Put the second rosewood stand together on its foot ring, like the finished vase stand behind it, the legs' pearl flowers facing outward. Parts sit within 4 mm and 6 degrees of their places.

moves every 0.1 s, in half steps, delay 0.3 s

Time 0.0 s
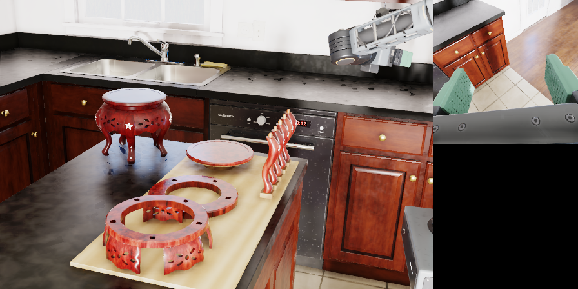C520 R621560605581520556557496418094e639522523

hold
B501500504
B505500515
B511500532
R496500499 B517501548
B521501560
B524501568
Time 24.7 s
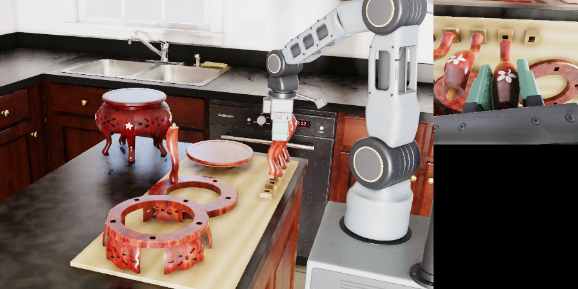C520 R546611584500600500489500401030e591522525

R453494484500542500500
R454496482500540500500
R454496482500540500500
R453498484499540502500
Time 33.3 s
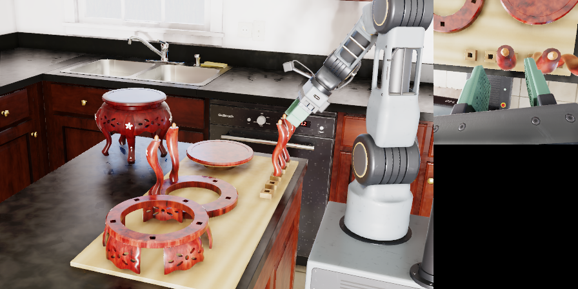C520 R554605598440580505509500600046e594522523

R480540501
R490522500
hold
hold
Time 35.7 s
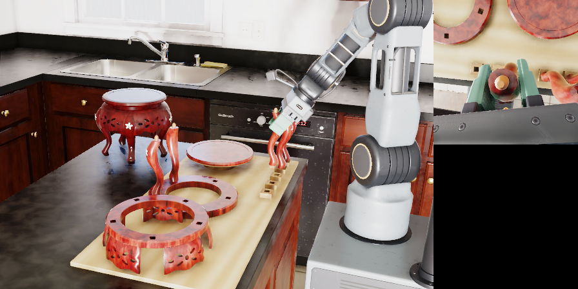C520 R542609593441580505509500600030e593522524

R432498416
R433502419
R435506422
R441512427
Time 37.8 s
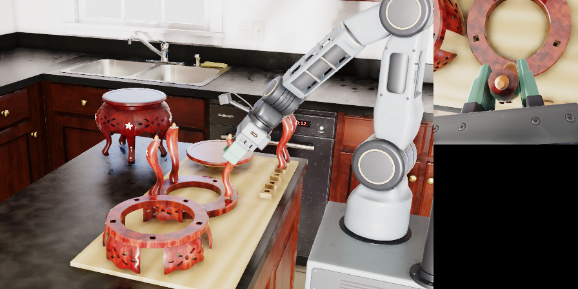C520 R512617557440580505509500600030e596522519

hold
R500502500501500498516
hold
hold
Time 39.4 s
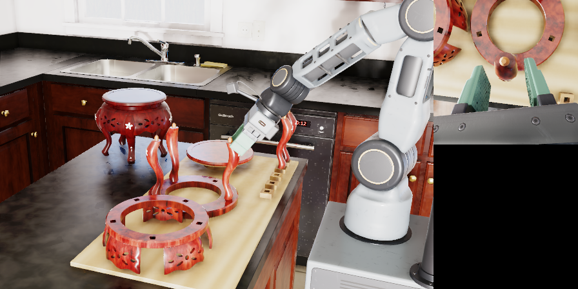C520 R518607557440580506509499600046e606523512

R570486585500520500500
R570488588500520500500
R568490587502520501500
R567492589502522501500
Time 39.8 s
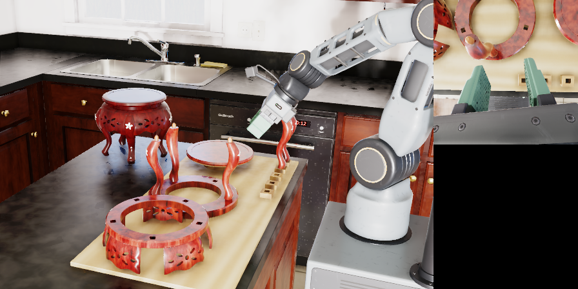C520 R530601568441580512520500598046e608525504

R567494589500522500500
R566496590500520500500
R562502590502520501500
R557508586502520501500
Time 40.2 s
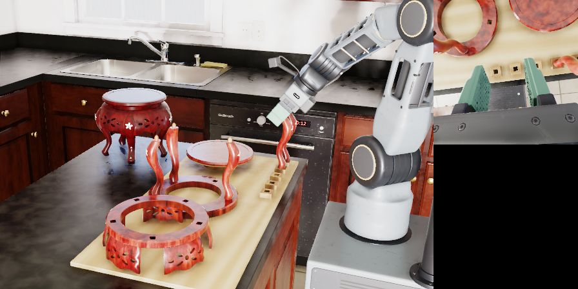C520 R544598586443579521534500594046e601524504

R540518572500516500500
R524526553501512498500
R508522530
hold
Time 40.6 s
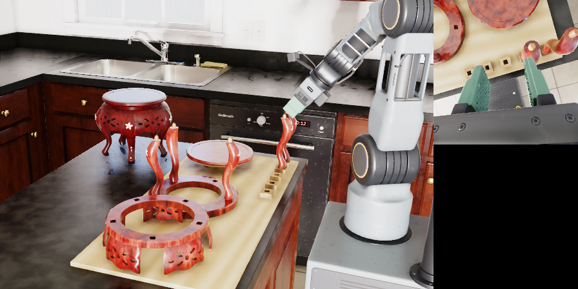C520 R557598603446579528546500589046e596522514

R499500502500502500500
R500500500
R500500500
R499506502
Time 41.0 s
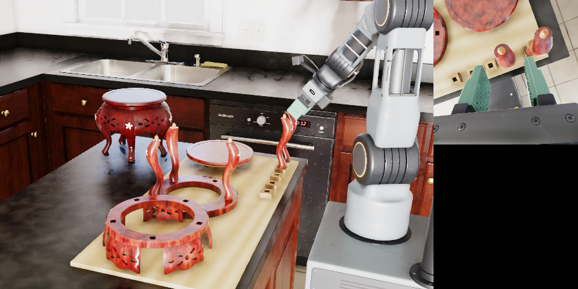C520 R560602610448579531551500586046e595522521

R488526506
R478550511
R471562517
R474562516
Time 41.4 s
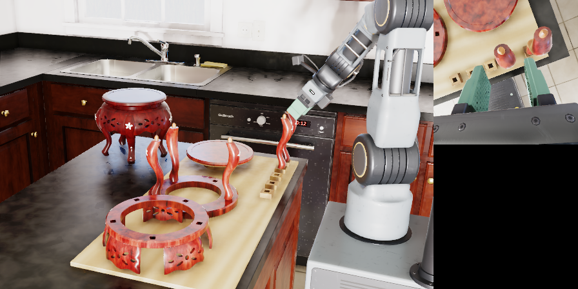C520 R560602610448579532552500586046e595522521

R479552512
R483540510
R491522506
hold
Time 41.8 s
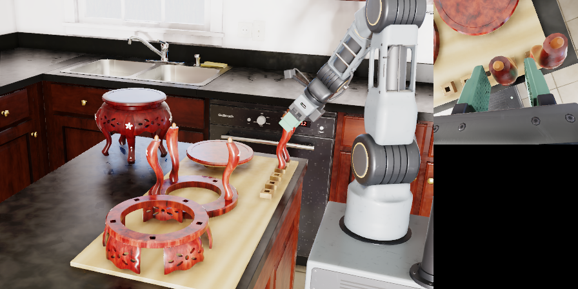C520 R555614613448579531552500586046e593523531

hold
R500498500502500501460
R500500500500500500460
R500500500500500500460
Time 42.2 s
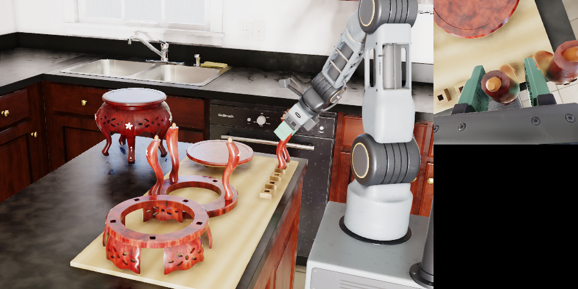C520 R553619615448579531552500586046e591524536

hold
R500500500500500500460
R500500500500500500466
hold
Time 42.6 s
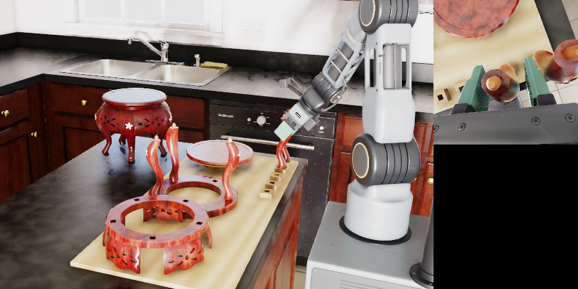C520 R553619615448579532552500586043e591524536

hold
hold
hold
hold
hold
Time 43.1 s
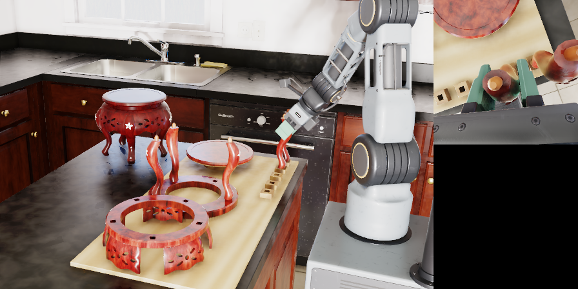C520 R553619615448579532552500586030e591524536

R500488500
R500476500
R500462500
R497458498500498500500
R479462488500484500500
R460474474500470500500
R447484468500462500500
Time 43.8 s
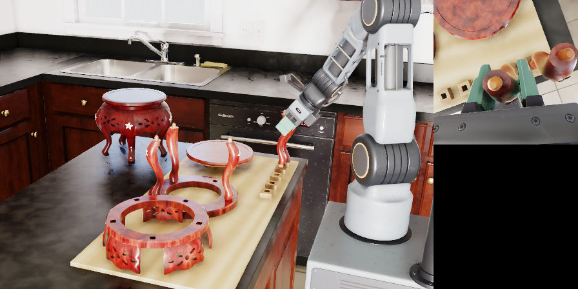C520 R553615615448579532552500586030e592523533

R444490465500460500500
R444494465500460500500
R444496465499460502500
R445498464499462502500
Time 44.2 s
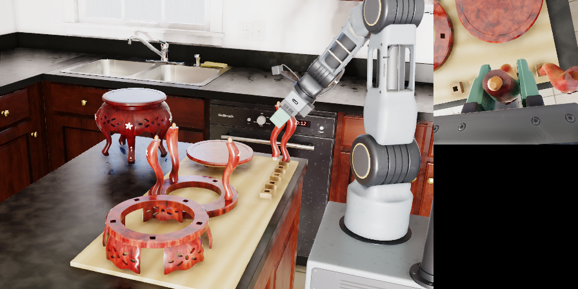C520 R546609610443579522536500593030e592523531

R445498464500462500500
R445498464500460500500
R444498465500460500500
R444498465499462502500
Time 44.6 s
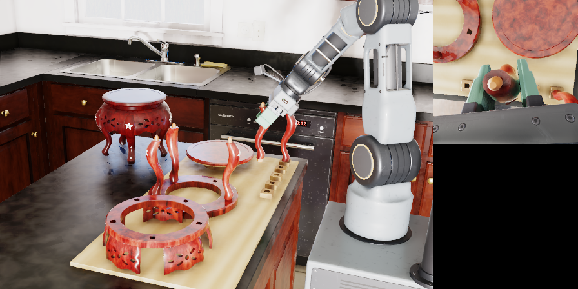C520 R534608603439579505508500600030e590523533

R445500464499462502500
R448502463500460500500
R446504465500460500500
R446506465500462500500
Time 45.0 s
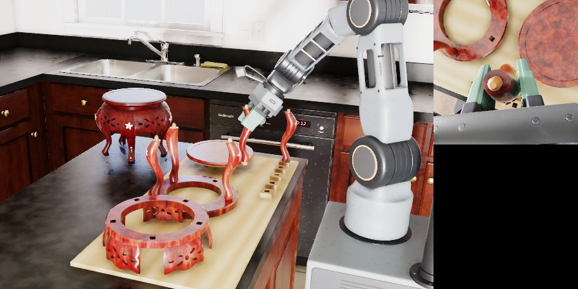C520 R522608596440579488480500598030e586525537

R448510466500462500500
R455520471499462502500
R466528476499466502500
R480520486500480500500
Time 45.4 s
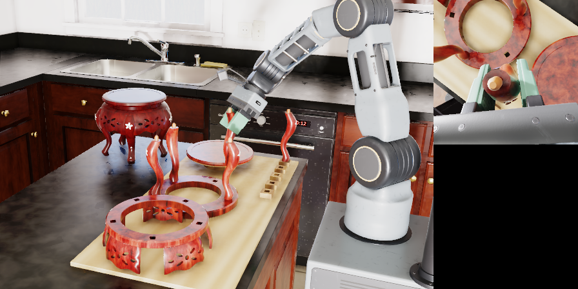C520 R511609589446580472453500589030e579527542

R493506495500492500500
hold
R502500501
hold
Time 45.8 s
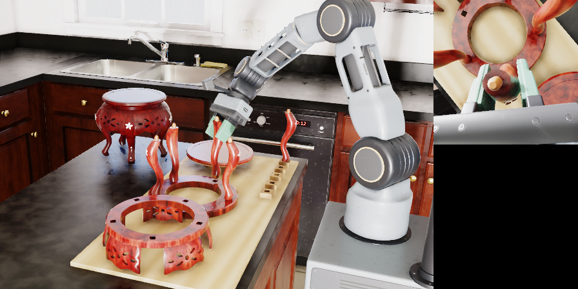C520 R504613584454579460435500576030e573530547

R500502500
R500506500500502500500
R500510500
R500512500
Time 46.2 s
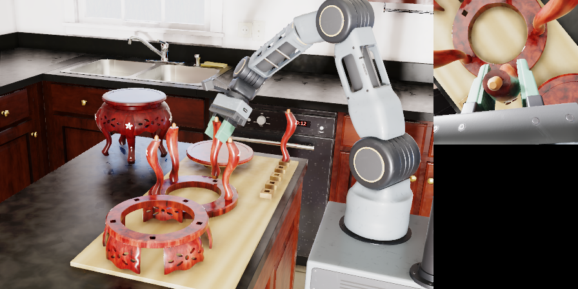C520 R504613584454579460434500575030e572531547

R500514500
R500516500
R500514500
R502512501
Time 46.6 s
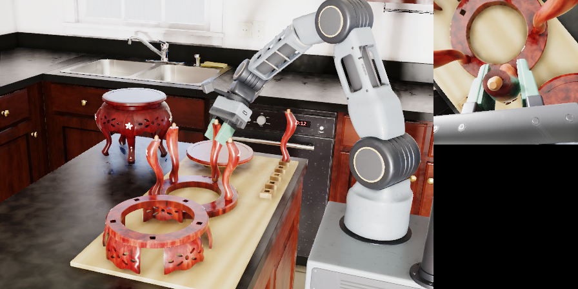C520 R504615584454579460435500576030e572531548

hold
R500502500
hold
hold
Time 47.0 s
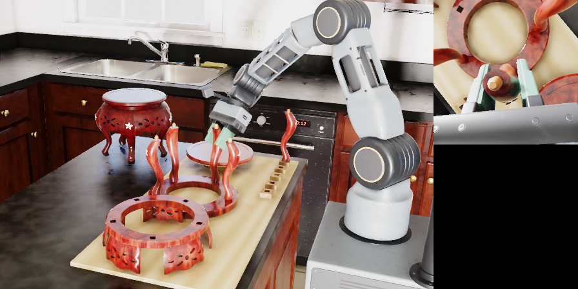C520 R504618584454579460435500576030e571532549

R500502500500500500516
hold
hold
hold
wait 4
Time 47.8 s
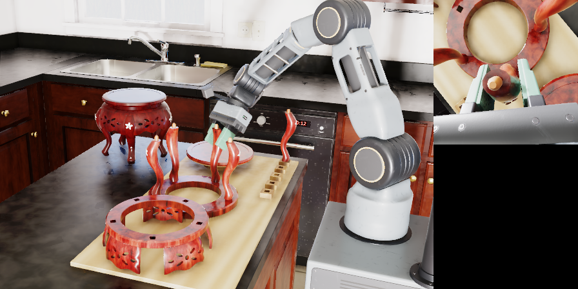C520 R504618584454579460435500576037e571532549

R504488505
R510468510
R519448515
R523436519
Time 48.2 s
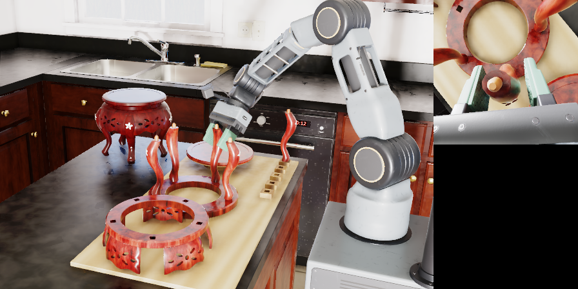C520 R504618584454579460435500576046e571532549

R533440526500506500500
R546456535500520500500
R559470541500532500500
R568480545500536500500
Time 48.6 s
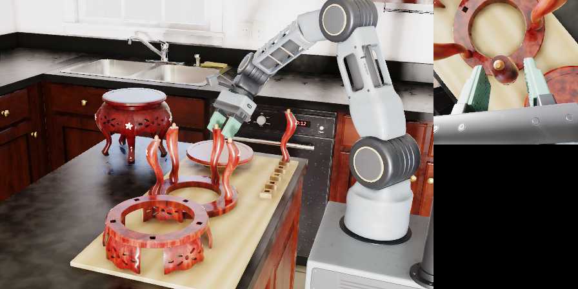C520 R507609586454579460435500576046e575530546

R572486548500538500500
R576488548501538498500
R576488548501538498500
R577490547501538498500
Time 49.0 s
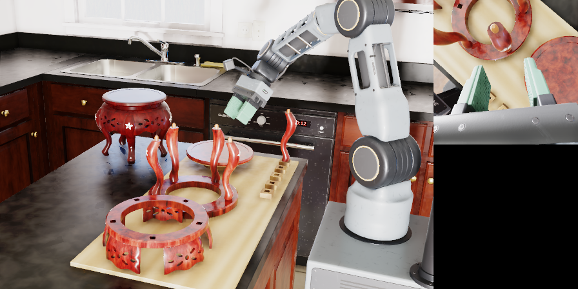C520 R519602594447579470451500587046e582527542

R576492548500538500500
R576494548500538500500
R576494548500536500500
R578496550500536497500
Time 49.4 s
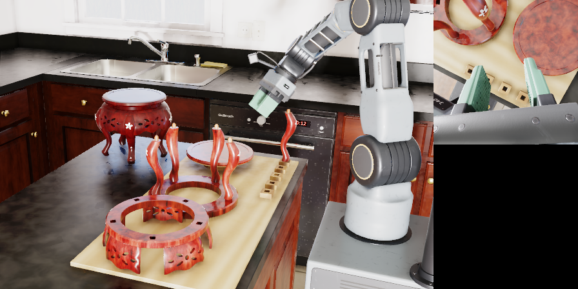C520 R534599604441579486476500597046e588525538

R576500551500538497500
R575502550501538498500
R564512548500536500500
R546524542500530500500
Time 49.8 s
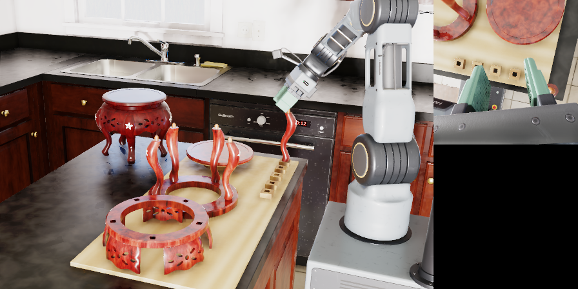C520 R551598614439579501503500600046e592524537

R525524530500520500500
R510514514501510498500
hold
R498500499
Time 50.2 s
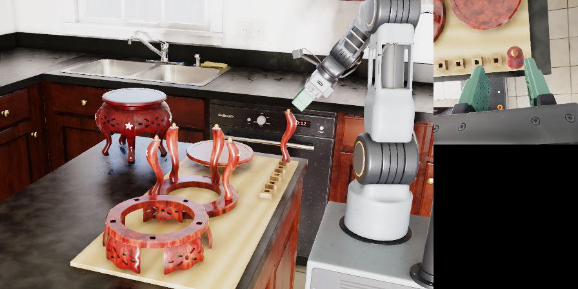C520 R564600624442579516527500596046e594525539

hold
hold
R488526504
R475552507
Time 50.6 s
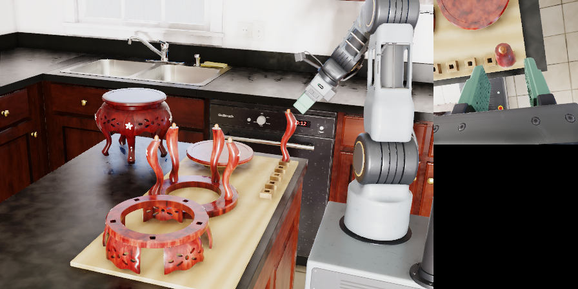C520 R565602626443580519532500595046e595525540

R469566510
R471562509
R475552507
R481540506
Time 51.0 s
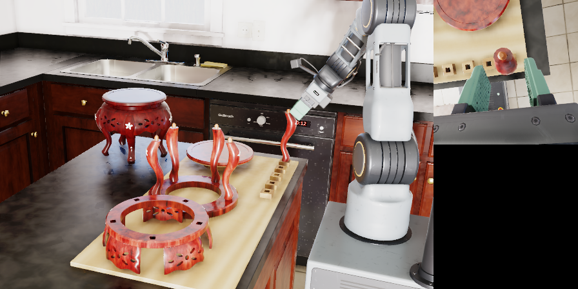C520 R562609627443580519532500595046e594526543

R490522503
hold
hold
R500500500500500500460
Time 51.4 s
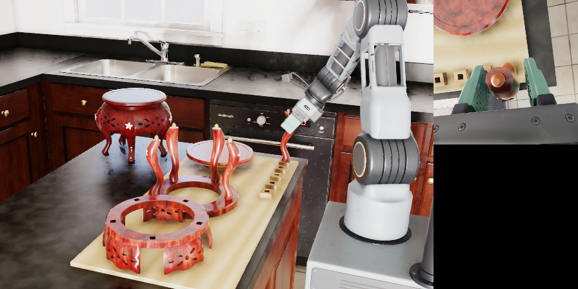C520 R557619628443580519531500595046e592528550

R500500500500500500460
R500500500500500500460
hold
R500500500500500500460
R500500500500500500464
hold
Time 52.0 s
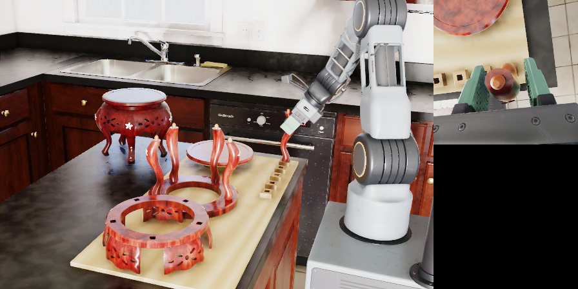C520 R557619628443580519532500595045e592529551

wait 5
R500488500
R500474500
R500462500
R496456499502502501500
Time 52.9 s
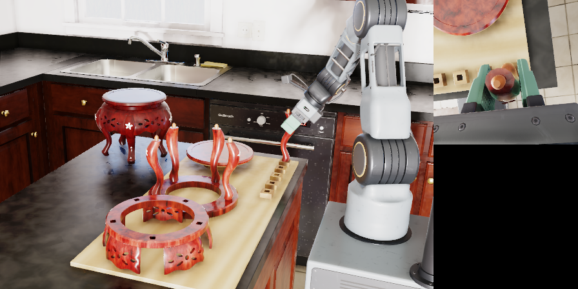C520 R557619628443580519532500595031e592529551

R472454498507510505500
R446452494513520509500
R423454488515526513500
R413456481516528516500
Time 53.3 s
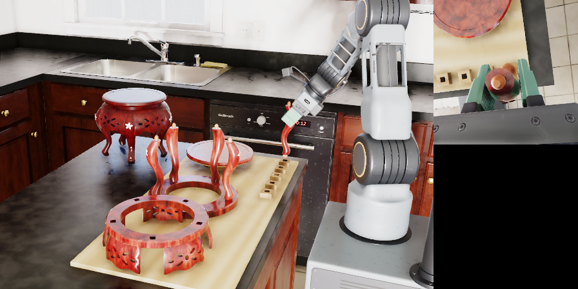C520 R557613628443580520532499595031e592527547

R408460475512528518500
R409462466509528519500
R409466458507526517500
R413470454503524517500
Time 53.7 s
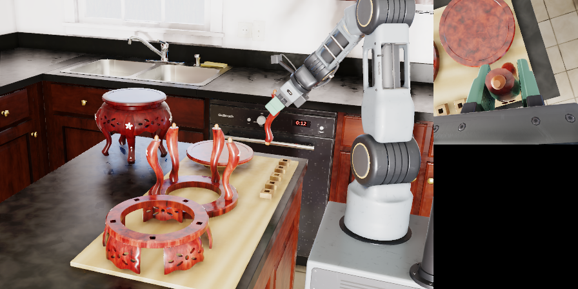C520 R543603626442572537548493588031e590524537

R415474448500522517500
R419480441497522518500
R426484438497522515500
R433488436494520513500
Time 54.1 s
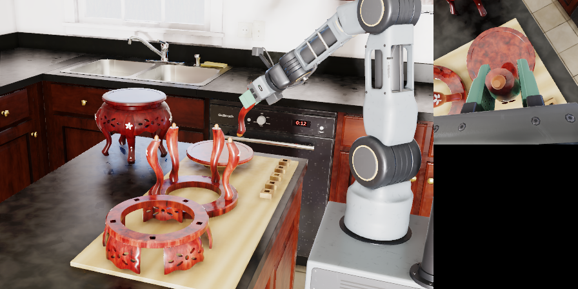C520 R524596618442563552564496576031e590523528

R437494429492520511500
R439498420489520509500
R442504413487522508500
R447510409484522506500
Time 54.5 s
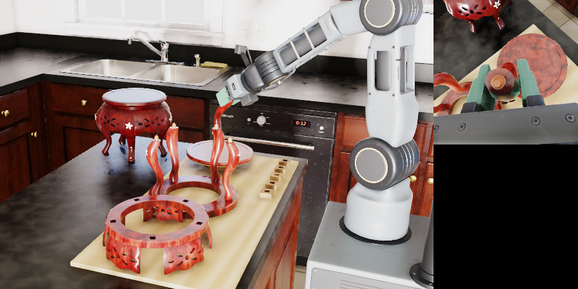C520 R509593606445558560576505565031e589522525

R456518406483524503500
R463522403484524499500
R471526402483526496500
R477530401483526493500
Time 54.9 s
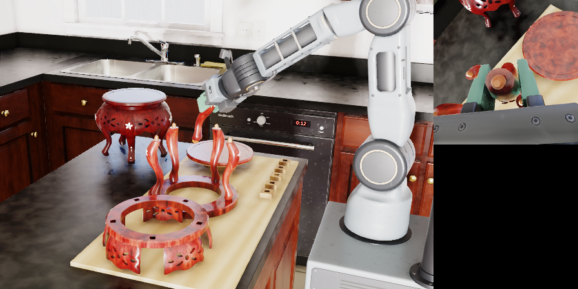C520 R497593588451560563585515551031e587523523

R484536401484528489500
R491542401486528485500
R499546407487530481500
R505546416488530479500
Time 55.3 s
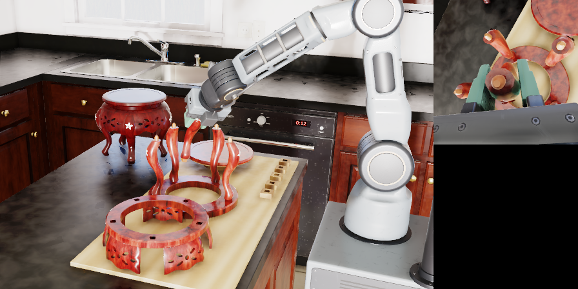C520 R490598568464568564593518533031e581523522

R507546434491528479500
R506542453494522481500
R504526476498514489500
hold
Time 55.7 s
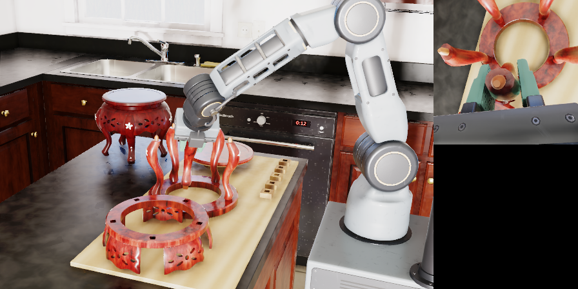C520 R490607548487577562599508511031e569526519

R502500501
hold
hold
hold
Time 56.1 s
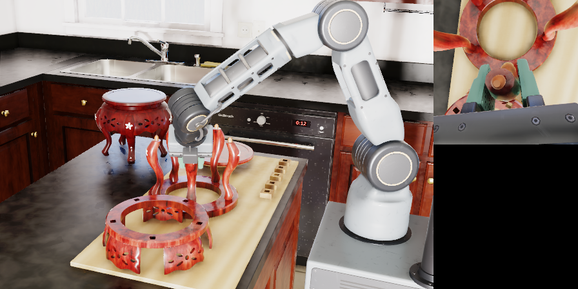C520 R491613542501579561600499500031e562529517

R499498502
R498498503
hold
hold
hold
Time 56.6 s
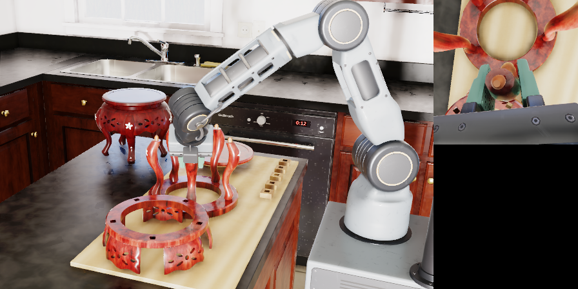C520 R490613542501579561600499500031e562529517

R503504500
R503508500
R501510498
R500510500
R500514500
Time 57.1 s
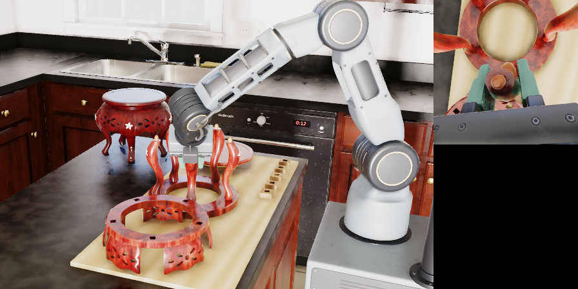C520 R491613542501579561600499500031e562529517

R500516500
R500516500
R500512500
hold
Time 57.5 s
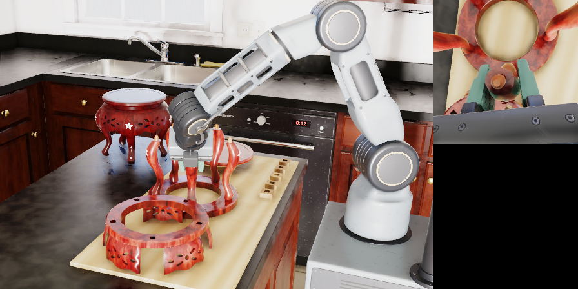C520 R491616542501579561600499500031e561530517

R500502500
R500502500498500499500
hold
hold
R500502500500500500515
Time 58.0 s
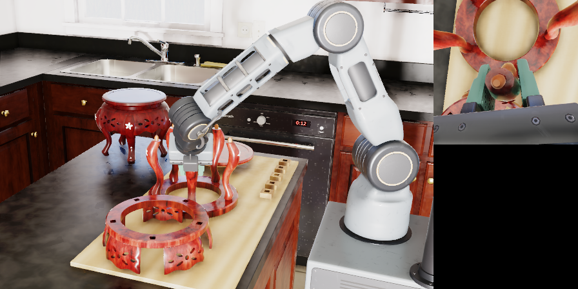C520 R491618542501579561600499500031e560530517

hold
hold
hold
hold
hold
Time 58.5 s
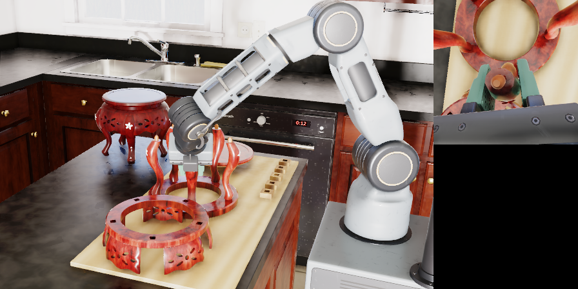C520 R491618542501579561600499500032e560530517

R500496500
R501478491
R501458481
R501442471
